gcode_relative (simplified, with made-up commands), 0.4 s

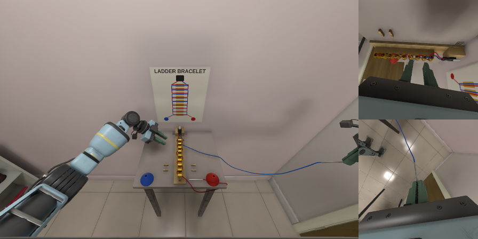R 391 -660 197, -4 1 -100, 79 -61 -4, 3. L 567 83 110, 0 -70 -71, 98 -13 12, 25. Base. Head 0 40. Camera 138 0 620, 77 0 -64, 0 -100 0

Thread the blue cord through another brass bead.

T1 G91 G1 X10.8 Y110.5 Z-15.2 A5.1 B4.3 C-6.9 S0.4
